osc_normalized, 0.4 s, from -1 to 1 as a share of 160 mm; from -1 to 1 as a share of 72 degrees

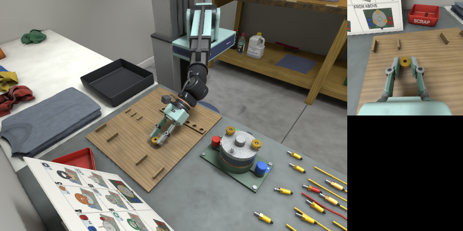R 370 -690 38, -7 -87 -48, -100 8 1, 27. Camera 762 -977 581, -53 51 -68, 73 68 -6

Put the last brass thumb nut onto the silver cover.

[0.003, 0.001, -0.031, -0.004, -0.001, 0.000, 0.12]
